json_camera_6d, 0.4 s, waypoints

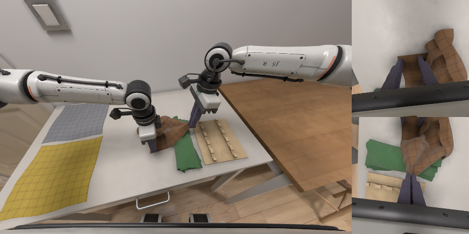R 68 26 483, -16 69 71, -23 -72 65, 3. L -95 116 497, 0 67 75, -22 -73 65, 40. Base. Head 0 48. Camera 1261, 0 -67 -74
{"right": {"position": [0.068, 0.026, 0.483], "rotation": [-0.960, 0.053, -0.274, -0.226, -0.722, 0.654], "gripper": 0.003}, "left": {"position": [-0.095, 0.116, 0.497], "rotation": [-0.975, 0.166, -0.146, -0.221, -0.727, 0.650], "gripper": 0.040}, "base": [0.000, 0.000, 0.000], "head": [0.002, 0.839]}

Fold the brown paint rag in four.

{"right": {"position": [0.068, 0.026, 0.484], "rotation": [-0.960, 0.053, -0.274, -0.226, -0.722, 0.654], "gripper": 0.000}, "left": {"position": [-0.095, 0.118, 0.499], "rotation": [-0.975, 0.166, -0.146, -0.221, -0.726, 0.651], "gripper": 0.032}, "base": [0.000, 0.000, 0.000], "head": [0.003, 0.839]}
